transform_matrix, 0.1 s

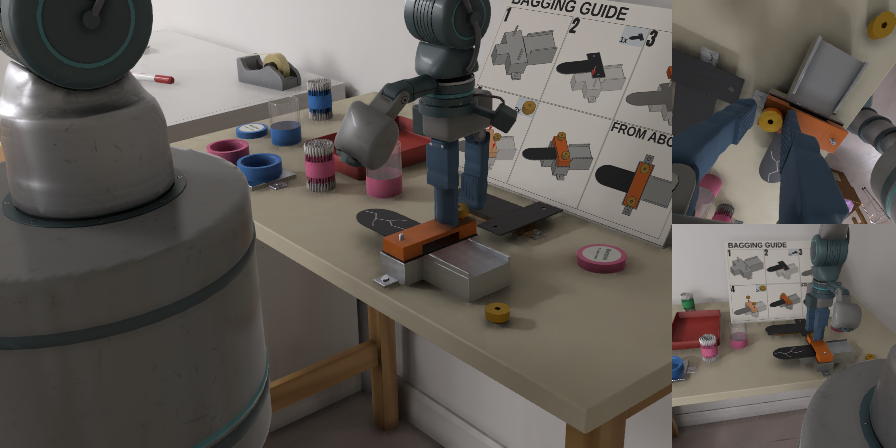R 459 -88 64, 0 0 -100, -100 3 0, 35. Camera -360 -749 514, 63 67 -40, 71 -70 -6
matrix: -0.027 -1.000 0.001 0.459 -1.000 0.027 -0.004 -0.088 0.004 -0.001 -1.000 0.064; gripper: 0.035

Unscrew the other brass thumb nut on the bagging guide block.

matrix: -0.508 -0.861 0.000 0.462 -0.861 0.508 0.001 -0.081 0.000 0.001 -1.000 0.064
